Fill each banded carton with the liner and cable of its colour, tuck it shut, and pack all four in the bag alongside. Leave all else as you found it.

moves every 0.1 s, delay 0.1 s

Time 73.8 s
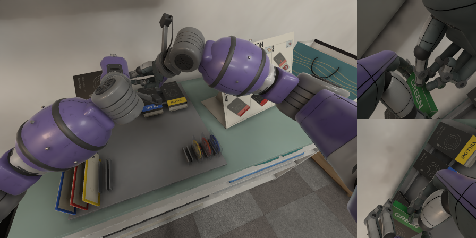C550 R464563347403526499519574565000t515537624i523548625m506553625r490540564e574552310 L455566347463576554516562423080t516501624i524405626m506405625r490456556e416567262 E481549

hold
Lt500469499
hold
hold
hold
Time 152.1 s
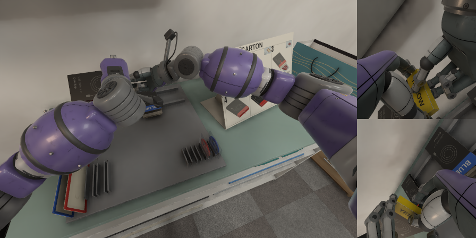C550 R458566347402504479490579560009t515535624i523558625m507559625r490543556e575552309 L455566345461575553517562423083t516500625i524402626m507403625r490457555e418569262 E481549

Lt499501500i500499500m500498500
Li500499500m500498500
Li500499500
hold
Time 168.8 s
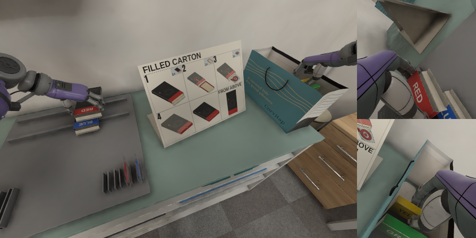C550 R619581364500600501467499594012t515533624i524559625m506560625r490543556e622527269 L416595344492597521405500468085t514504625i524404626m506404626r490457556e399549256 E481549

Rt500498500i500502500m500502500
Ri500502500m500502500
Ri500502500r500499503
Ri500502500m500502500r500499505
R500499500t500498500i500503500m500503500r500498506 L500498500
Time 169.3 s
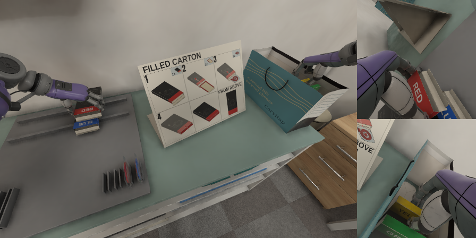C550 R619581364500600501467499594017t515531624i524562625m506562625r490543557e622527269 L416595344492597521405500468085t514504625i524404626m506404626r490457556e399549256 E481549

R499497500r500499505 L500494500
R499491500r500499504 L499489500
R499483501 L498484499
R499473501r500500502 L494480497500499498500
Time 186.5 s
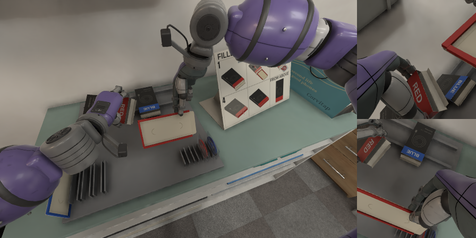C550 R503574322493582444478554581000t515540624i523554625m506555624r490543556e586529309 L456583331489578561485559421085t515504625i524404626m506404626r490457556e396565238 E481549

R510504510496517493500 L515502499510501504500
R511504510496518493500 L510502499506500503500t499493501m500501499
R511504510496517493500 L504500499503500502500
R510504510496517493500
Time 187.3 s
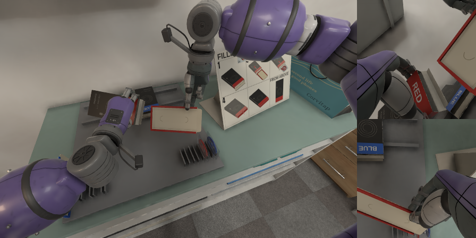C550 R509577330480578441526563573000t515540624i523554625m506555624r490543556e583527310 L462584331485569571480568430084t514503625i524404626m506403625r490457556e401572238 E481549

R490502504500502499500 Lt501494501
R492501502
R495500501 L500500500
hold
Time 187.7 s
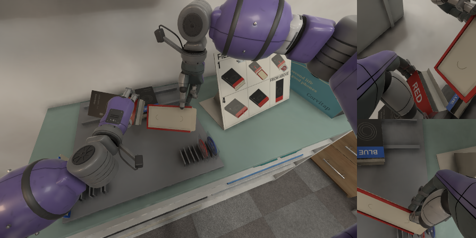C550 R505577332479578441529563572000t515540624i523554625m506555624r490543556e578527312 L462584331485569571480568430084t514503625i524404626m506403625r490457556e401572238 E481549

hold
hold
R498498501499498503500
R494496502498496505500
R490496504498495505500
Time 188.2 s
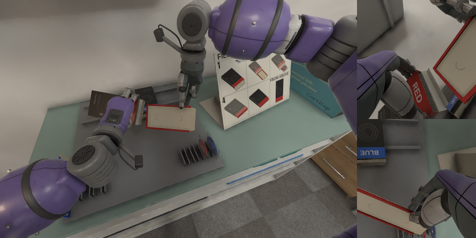C550 R505577332479577440527563572000t515540624i523554625m506555624r490543556e578527312 L462584331485569571480568430084t514503625i524404626m506403625r490457556e401572238 E481549

R488497504499496504500
R488498503
R490499503500499501500
R493498504t501513495m500494497
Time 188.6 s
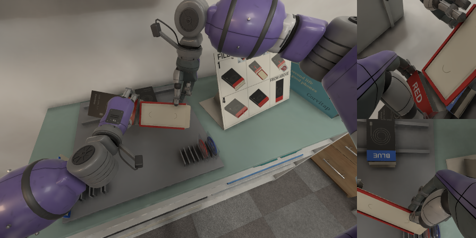C550 R500576333478575438520566572000t515540624i523554625m506555624r490543556e575528313 L462584331485569571480568430084t514503625i524404626m506403625r490457556e401572238 E481549

R496497504
R499498502500502501500
R501500499500503502500
R502502497501503503500
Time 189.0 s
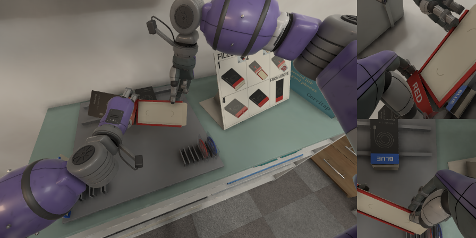C550 R498575335477575438520566572000t515540624i523554625m507555624r490543556e573528314 L462584331485569571480568430084t514503625i524404626m506403625r490457556e401572238 E481549

R501503496501504504500
R500504495501505504500
R500505495501505504500
R499505495500504504500
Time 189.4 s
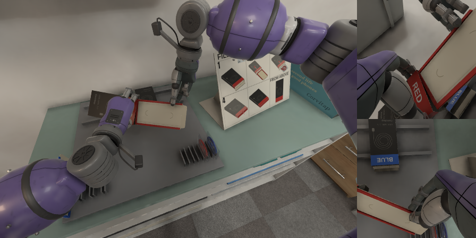C550 R498576333469574440521566572000t515540624i523554625m507555624r490543556e577529313 L462584331485569571480568430084t514503625i524404626m506403625r490457556e400572238 E481549

R498504496500503503500 Lt502494501
R495502499
R491501501
R485501503
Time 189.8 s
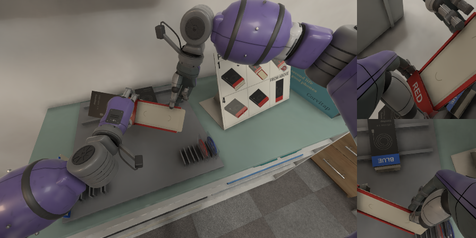C550 R497577332464573442521567571000t515540624i523554625m507555624r490543556e579531312 L462584331485569571480568430085t515503625i524404626m506403625r490457556e400572238 E481549

R481500505
R478500506 Lt499493501i500506501m500502500
R476500506e477496507
R475500506
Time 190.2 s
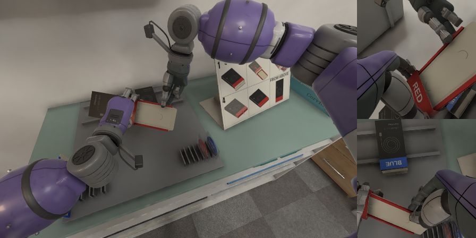C550 R489578334464573442521567571000t515540624i523554625m507555624r490543556e572531315 L462584331485569571480568430084t515503625i524404626m506403625r490457556e401572238 E481549

R476499506
R482500505
R487500504500499499500
R493500502
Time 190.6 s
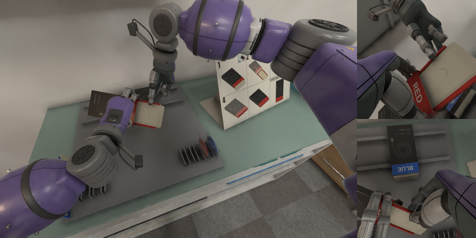C550 R480577336464573442521567571000t515540624i523554625m507555624r490543556e562530317 L462583331485569571480568430084t514503625i524404626m506404625r490457556e401572238 E481549

R497500500501500500500
R500500500
hold
Rt500509497i499495498m499496498
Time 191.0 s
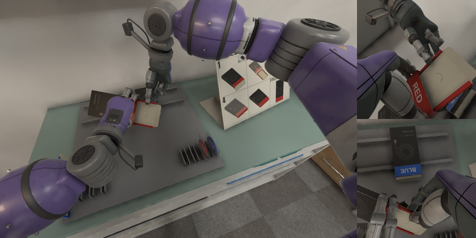C550 R478577337465574442521566572000t515540624i523554625m507555624r490543556e560530317 L462583331485569571480568430084t514503625i524404626m506404625r490457556e400572238 E481549

Rt500503499i500498499m500498499
Rt500499500i500501500m500501500
Rt500499500i500502500
Rt500499500i500502500m500502500
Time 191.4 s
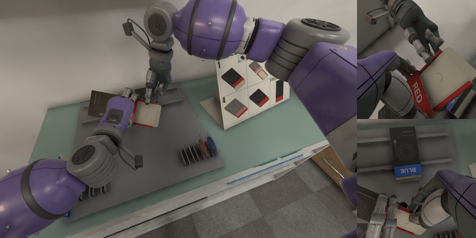C550 R478577337465574442521566572002t515538624i524555625m507555624r490543556e560530317 L462583331485569571480568430084t514503625i524404626m506404625r490457556e401572238 E481549

Rt500498500i500503500m500503500
Rt500495499i500506500m500506500r500499502
Rt500495500m500505501r500499505
Rt500496500m500502501r500497506
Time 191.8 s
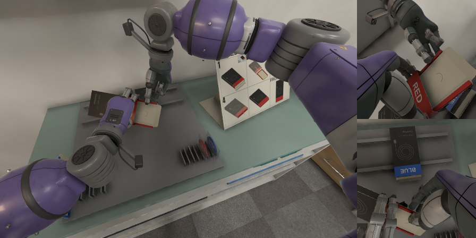C550 R478577337465574442521566572008t515536624i523559625m507559624r490543556e560530317 L462583331485569571480568430084t514503625i524404626m506404625r490457556e401572238 E481549

Rm500501501r500498506
R501500500r500499505
R506500498
R513500497r500500502
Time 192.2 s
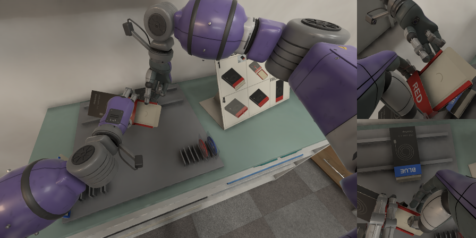C550 R478577337465574442521566572015t514532624i523562625m507562625r490540564e560530317 L462583331485569571480568430084t514503625i524404626m506404625r490457556e400572238 E481549

R522501495 Lt502493501
R529501493t500499500
R530502493499500501500
R525504495498499502500
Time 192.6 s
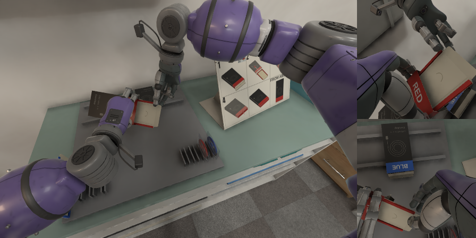C550 R487578334465574442521566572015t515532624i523562625m507562625r490540566e569530315 L462583331486569571480568430084t515503625i524404626m506404625r490457556e400572238 E481549

R516509498496499503500
R507513501495499504500 Lt499493501
R500514503495499504500
R496512504495498504500
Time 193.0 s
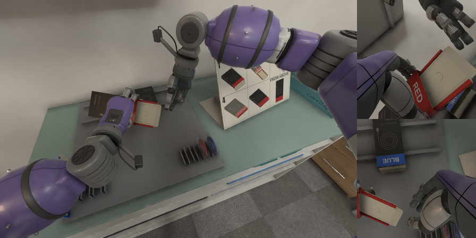C550 R494581333462569439517570569016t514531624i523562625m507562625r490540566e576533313 L462583331485569571480568430084t516503625i524404626m506404625r490457556e400572238 E481549

R489507504
R484503504498500501500e485499505
R480499504
R477498505
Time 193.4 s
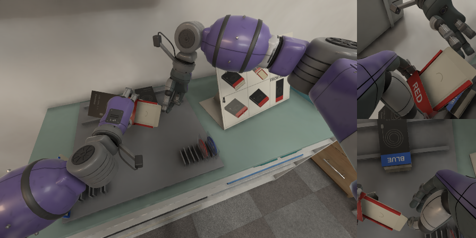C550 R490584335461564434513575565016t514531624i523562625m507562625r490540566e573535314 L462583331485569571480568430084t515503625i524404626m506404625r490457556e400572238 E481549

R476498504
R477498504
R481499504
R485499503
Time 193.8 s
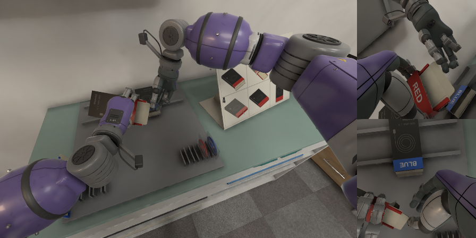C550 R480583336461564434514575565016t514531624i523562625m507562625r490540566e563535316 L462583331485569571480568430084t515503625i524404626m506404625r490457556e401572238 E481549

R490499502
R494500502
hold
R499500500
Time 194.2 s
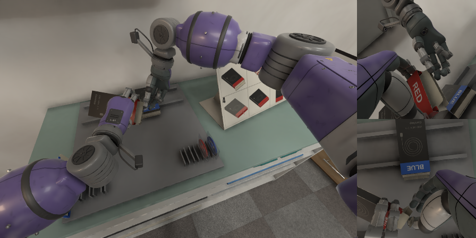C550 R475583338461564434514575565016t514531624i523562625m507562625r490540566e558535317 L462583331485569571480568430084t515503625i524404626m506404625r490457556e401572238 E481549

hold
hold
R506500499t501499500i500501500m500501500
R513501497
R521501495501498501500
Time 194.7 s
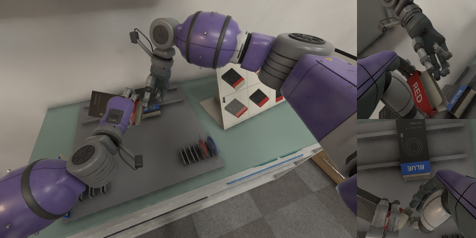C550 R477583337461564435514575565017t515531624i523562625m507563625r490540566e561535317 L462583331485569571480568430084t515503625i524404626m506404625r490457556e401572238 E481549

R525500493501496502500
R526500493502493503500
R523501493503489504500e525499493
R517501494504486505500
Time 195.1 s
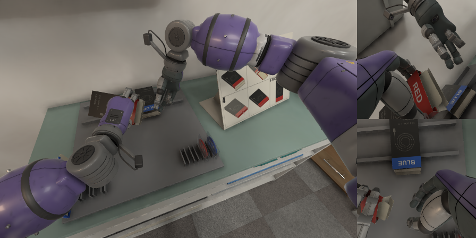C550 R486583335462565434508573567018t515530624i523563625m507563625r490540566e569536315 L462583331486569571480568430084t515503625i524404626m506404625r490457556e400572238 E481549

R512500495505484506500
R510500495506483507500
R510500495506483507500
R510501495505483506500
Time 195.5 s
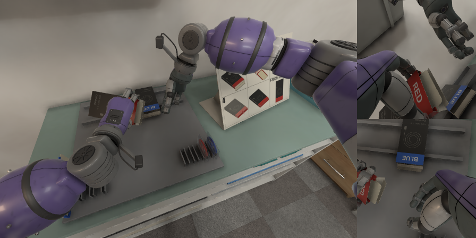C550 R492584332472567432486568572018t515530624i523563625m507563625r490540566e577537312 L462584331486569571480568430084t515503625i524404626m506404625r490457556e401572238 E481549

R509500495505483507500
R509500494506483507500
R510500494506483507500
R510499495505483507500
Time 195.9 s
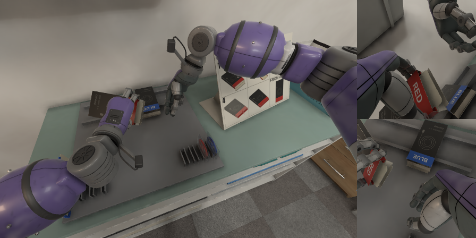C550 R497584330483571432462559571018t515530624i523563625m507563625r490540566e582539310 L462584331485569571480568430084t515503625i524404626m506404625r490457556e401572238 E481549

R509500494505483506500
R509500494506483506500
R509500494506483507500
R510500494505483507500e509501495
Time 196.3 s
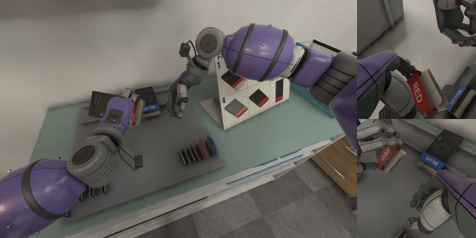C550 R501584328493576435439548563018t515530624i523563625m507563625r490540566e586540308 L462584331485569571480568430084t515503625i524404626m506404625r490457556e401572238 E481549

R510500495505484507500e509499495
R510500495505483507500
R510500494505483507500
R510500494506483506500
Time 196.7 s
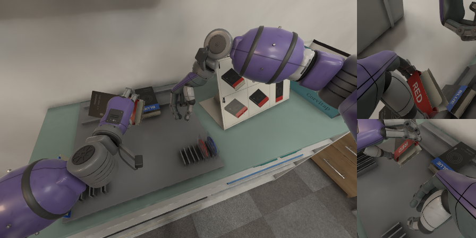C550 R505584326500580441421536549018t515530624i523563625m507563625r490540566e589540305 L462584331485569571480568430084t515503625i524404626m506404625r490457556e400572238 E481549

R510500493506483506500
R510499493506483507500
R510500494505483507500
R510500494505483506500
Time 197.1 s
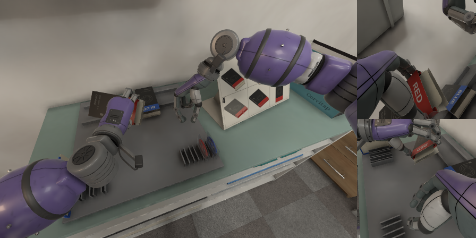C550 R510584323506586449408524530018t515530624i523563625m507563625r490540566e593542303 L462584331485569571480568430084t515503625i524404626m506404625r490457556e401572238 E481549

R510500494505483506500
R510500494506483507500
R510500494506483507500
R511500493505483507500
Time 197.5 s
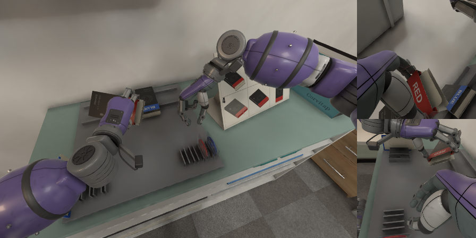C550 R514585321509590458401513507018t515530624i523563625m507563625r490540566e595543301 L462584331485569571480568430084t515503625i524404626m506404625r490457556e401572238 E481549

R510500494505484506500
R510503494505484506500
R509507494504485505500e504500497
R507510496504489504500
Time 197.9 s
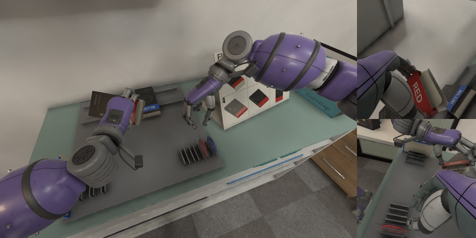C550 R519585319509594468401504484018t515530624i523563625m507563625r490540566e598543299 L462584331485569571480568430084t515503625i524404626m506404625r490457556e401572238 E481549

R505512497503492503500
R503512499501496502500
R501512500
R500507500
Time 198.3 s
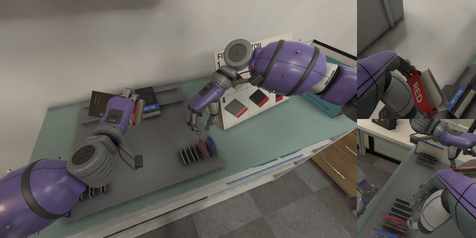C550 R521590317508596473404500472018t515530624i523563625m507563625r490540566e599544298 L462584331485569571480568430084t515503625i524404626m506404625r490457556e401572238 E481549

hold
hold
R500504500
R500509500
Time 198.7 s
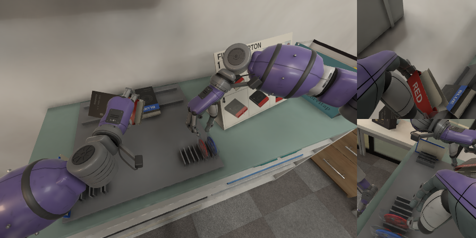C550 R521592317508596473404500472018t515530624i523563625m507563625r490540566e599545298 L462584331485569571480568430084t515503625i524404626m506404625r490457556e401572238 E481549

R500514500500499500500
R500517500
R500517500501500500500
R500515500
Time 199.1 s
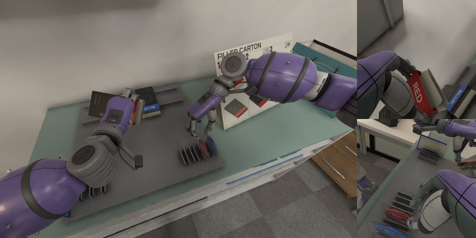C550 R521598317508596473404500471018t515530624i523563625m507563625r490540566e598547297 L462584331485569571480568430084t515503625i524404626m506404625r490457556e401572238 E481549

R500510500
R500507500
hold
R500501500
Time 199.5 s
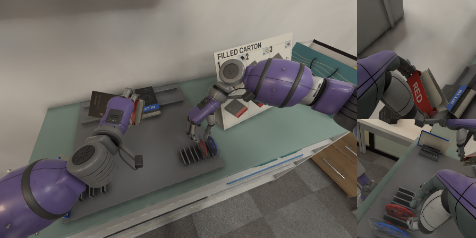C550 R521602317508596474404500471018t515530624i523563625m507563625r490540566e598549297 L462584331485569571480568430084t515503625i524404626m506404625r490457556e401572238 E481549

Rt500502500i500498500m500498500
Rt500504500i500496500m500496500
Rm500496500
Rt500504500i500496500m500496500
Rt500503500i500496500m500495500
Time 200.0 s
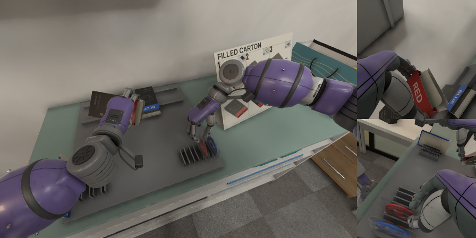C550 R521602317508596474404500471011t515533624i523560625m507560625r490540566e598549297 L462584331485569571480568430084t515503625i524404626m506404625r490457556e401572238 E481549

Rt500503500i500496500
Rt500499500i500495500m499500500
Rt499500500i500498500m500499500
Rt500509497i499497498m500496498r500500499
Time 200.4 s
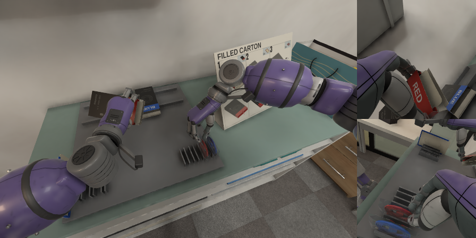C550 R521602317508596474404500471007t515534625i524556626m507557625r490540566e598549297 L462584331485569571480568430084t515503625i524404626m506404625r490457556e401572238 E481549

Rt502518494i498495497m499492496r500500497
Rt503523491i498492496m499490495
Rt502520492i498491496r500500497
Rr500500497
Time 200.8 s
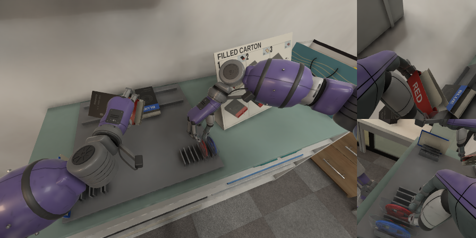C550 R521602317508596474404500471004t515537624i523556625m506556625r490540563e598549297 L462584331485569571480568430084t515503625i524404626m506404625r490457556e401572238 E481549

Rt502519493
Rr500500497
Lt500491501i499506501m500503501
R500499500t502518493i499491497r500501497 Lt500485502i499510501m500507501r500500501
